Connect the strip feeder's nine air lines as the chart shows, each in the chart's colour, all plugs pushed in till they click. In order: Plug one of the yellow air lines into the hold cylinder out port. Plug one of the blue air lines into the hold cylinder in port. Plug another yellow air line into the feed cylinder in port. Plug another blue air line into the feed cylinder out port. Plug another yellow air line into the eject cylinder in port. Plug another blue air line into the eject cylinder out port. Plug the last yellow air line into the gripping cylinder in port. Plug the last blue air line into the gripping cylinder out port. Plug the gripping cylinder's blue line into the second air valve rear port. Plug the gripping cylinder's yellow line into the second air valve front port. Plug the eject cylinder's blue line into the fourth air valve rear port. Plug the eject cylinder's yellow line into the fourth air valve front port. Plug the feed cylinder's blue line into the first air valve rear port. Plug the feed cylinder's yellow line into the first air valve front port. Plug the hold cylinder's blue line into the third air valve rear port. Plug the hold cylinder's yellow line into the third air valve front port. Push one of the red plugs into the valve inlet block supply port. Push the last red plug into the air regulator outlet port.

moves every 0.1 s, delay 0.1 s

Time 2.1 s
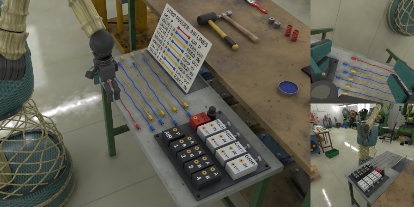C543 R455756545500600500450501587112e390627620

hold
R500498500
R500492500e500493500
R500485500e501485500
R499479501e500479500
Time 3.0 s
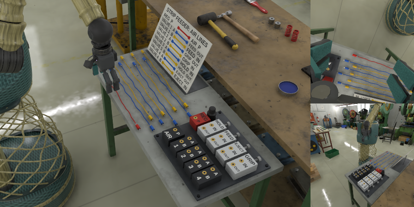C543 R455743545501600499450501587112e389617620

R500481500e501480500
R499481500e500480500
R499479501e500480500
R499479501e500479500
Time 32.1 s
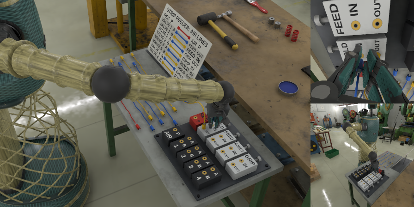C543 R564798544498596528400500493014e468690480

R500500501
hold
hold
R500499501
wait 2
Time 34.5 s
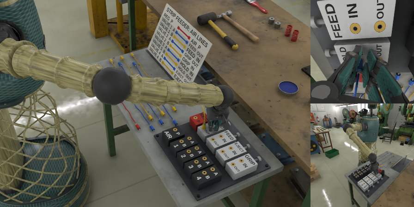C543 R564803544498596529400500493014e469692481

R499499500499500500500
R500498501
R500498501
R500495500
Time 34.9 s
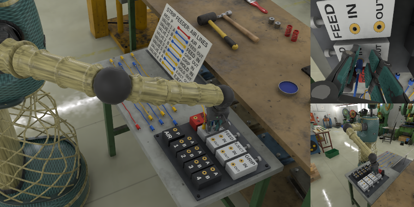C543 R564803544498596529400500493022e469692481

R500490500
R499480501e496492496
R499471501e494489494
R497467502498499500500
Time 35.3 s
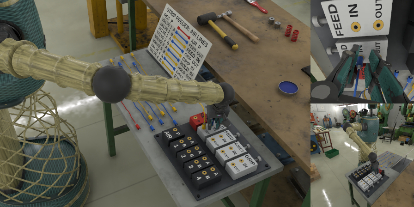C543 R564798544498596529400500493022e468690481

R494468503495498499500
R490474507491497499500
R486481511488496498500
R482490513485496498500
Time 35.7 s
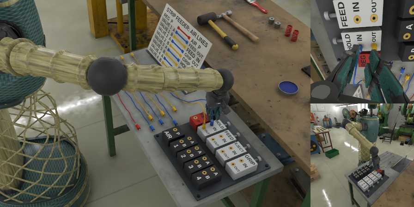C543 R562785546499598522400501490022e466680481

R479495513483495498500e503470523
R478496513482494497500e504470527
R478496514481494497500e505470532
R478496516481494497500
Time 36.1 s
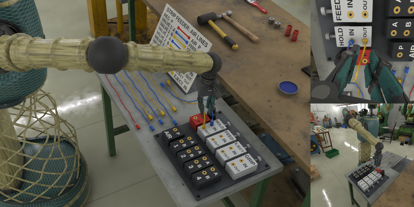C543 R553782551502600499401501483022e467667490

R478497517482494498500
R477498517482494498500
R478499517482495497500
R478503519482495496500e508482551
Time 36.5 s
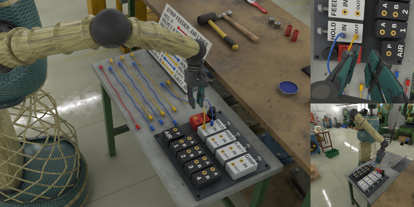C543 R544781558507596473403500474022e469655506

R478506522482495495500e509488555
R478511525482495494500e510493562
R480515527483495493500e510498567
R480518529483495493500e509504570
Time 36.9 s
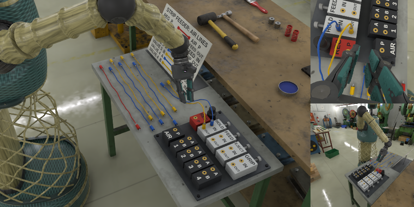C543 R534784567517585450406499467022e473649530

R479519530483496493500e508511573
R479520530483496492500e506517573
R480519530484496492500e503521572
R481521529484496492500e501527570
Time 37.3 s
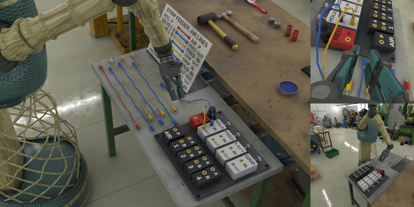C543 R526792579529567432408500461022e476653560

R484521527484496492500e499532566
R490523524485497493500e499537559
R496523520486498493500e498540552
R503522515488498494500e500539537
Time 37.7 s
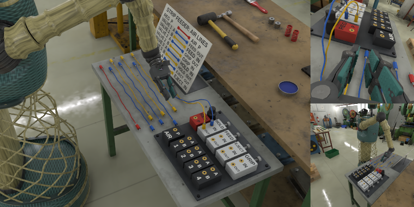C543 R519801590539546420410500456022e476666588

R506519511491499496500e504537518
R507513505494500497500e507528502
R504509502497500498500e506520498
R502503501e503508498
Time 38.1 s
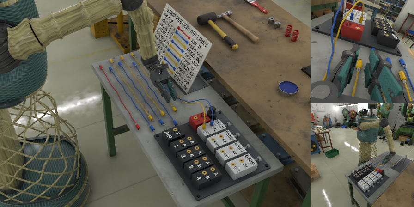C543 R521809595543531415411500455022e478682598

R500501501e501503499
Re501501499
hold
hold
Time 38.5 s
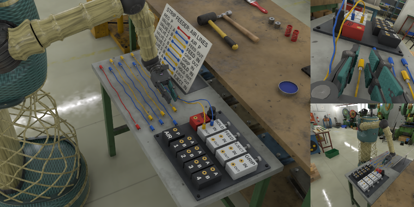C543 R522810595543530415411500455022e479684597

R500501496499500500500
R501502492
R503505488500501500500
R503507487
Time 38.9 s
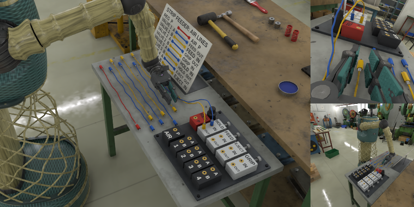C543 R522811594543529415411500455022e479684597

R502509490e504508494
R501509495e503508496
R501507498e502508499
R500505500
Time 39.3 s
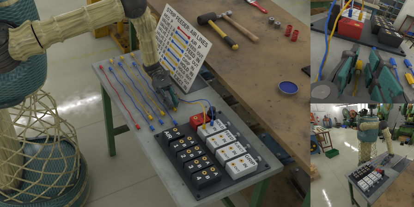C543 R523815589542529414410500456022e480687595

hold
hold
R500501500500500500478
hold
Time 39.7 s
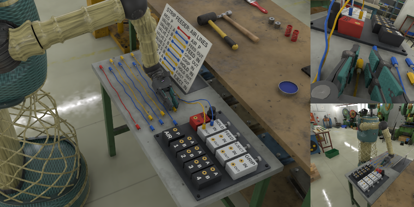C543 R523816589542529414410500456022e480688595

hold
hold
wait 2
R500497500
R500492500501500500500
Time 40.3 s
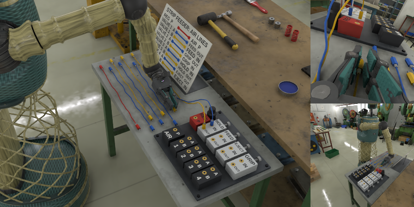C543 R523816589542529414410500456014e480688595

R501482499502501500500
R503472497504501501500e499471483
R505462494508501503500e498456471
R507457490511502504500e496449461
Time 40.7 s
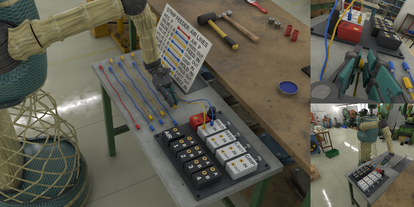C543 R524809589542532415410501456014e480680592

R510455487514503505500e495448451
R512460483515503505500e494453443
R516468476517503505500e494462436
R519478470517503506500e495473431
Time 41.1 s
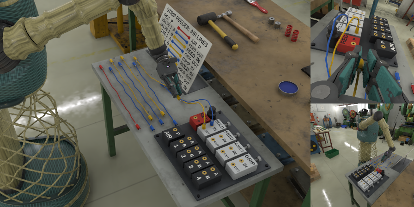C543 R528790584537551422409503459014e478659572

R522485464517503506500e495483428
R524491461518503506500e494490426
R524494460518504506500e493497426
R525494460518504506500e491502428
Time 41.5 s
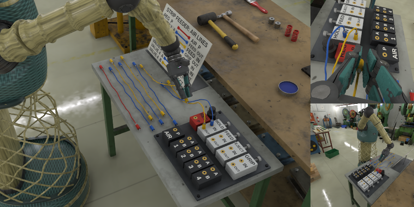C543 R537784569528572437407505465014e475651541

R524495460518503506500e488507430
R524495458518503506500e486512431
R523495459518503506500e486517436
R523495461518503506500e486521441
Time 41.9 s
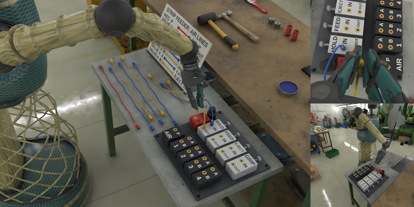C543 R547781552518589457404505471014e470654511

R523496462518504506500e487525447
R523498465518504505500e488528454
R522499472518504505500e491529463
R520500480517504504500e495529472
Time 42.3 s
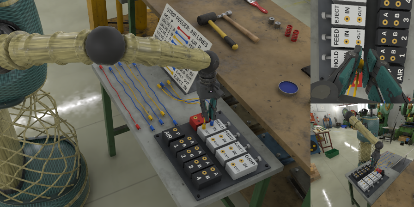C543 R557780535508598482403504478014e465664489

R520502488517505504500
R518504494518506504500
R517506498517506503500
R515508499515505503500
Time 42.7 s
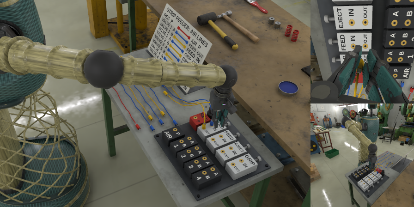C543 R566780529501600508401502486014e464677480

R512512501512504502500
R509516501509503501500
R504521501505501501500
R501524501
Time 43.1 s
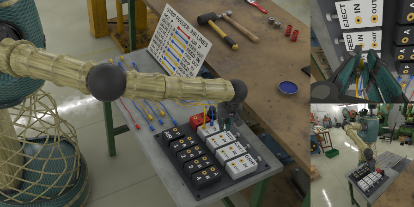C543 R572786528498597526400500493014e466687478

R500523502
R499519501e502512500
R499513501
R499508500
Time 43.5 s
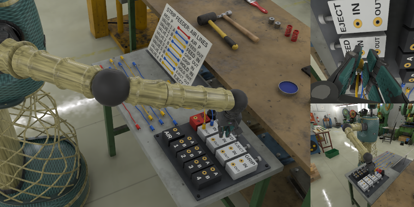C543 R572796528498596527400500493014e468693479

hold
hold
hold
R500499501
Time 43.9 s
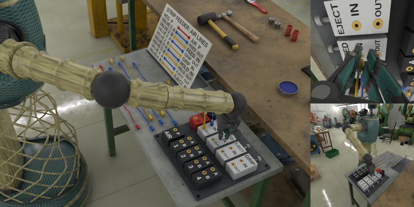C543 R572798528498596527400500493014e468694479

R500500501
R500502501
R501505501
R501506501
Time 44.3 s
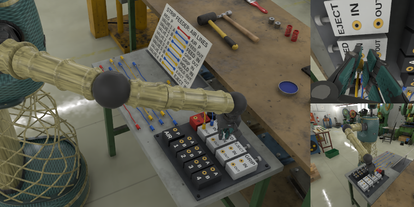C543 R572798528498596527400500493014e468694479

R500506501
R499505500
R499505500
R499507500
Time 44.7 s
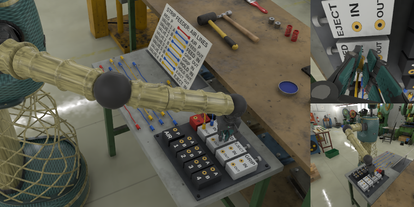C543 R573801528498596527400500493014e469696480

R500508500
R500509500
R500511500
R499511500
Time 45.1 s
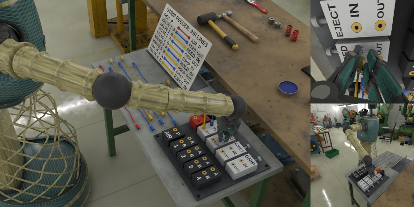C543 R573802528498596528400500493014e469697480

hold
hold
R500503500
R500500500499500500510
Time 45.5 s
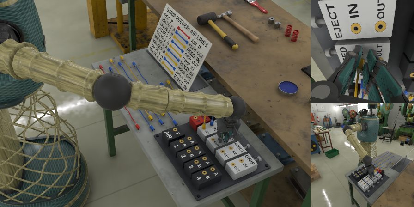C543 R572803528498596529400500493014e469697480

R500499500499500500508
hold
hold
R499498501
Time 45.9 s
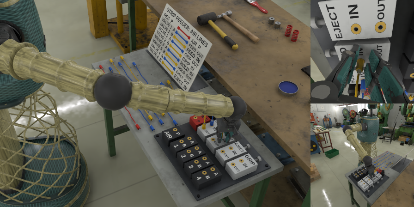C543 R573803528498596528400500493022e469697480

R499495500
R500490500
R500480501
R499471501
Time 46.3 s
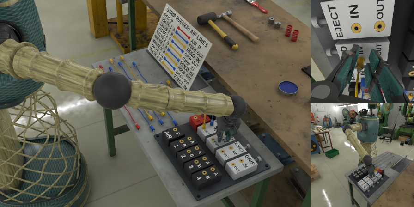C543 R573801528498596528400500493022e469695480

R496466503498500500500e492482494
R491468506495499500500
R485475512491497499500
R478482517488496498500
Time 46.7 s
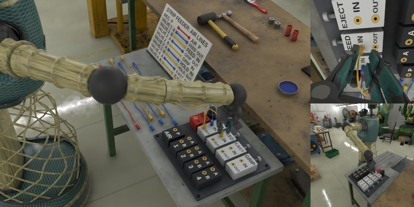C543 R571788529498597525400500492022e466688478

R472489522485496498500
R468493523483495498500
R467496524482495498500e502466523
R466497525482495498500e504468528
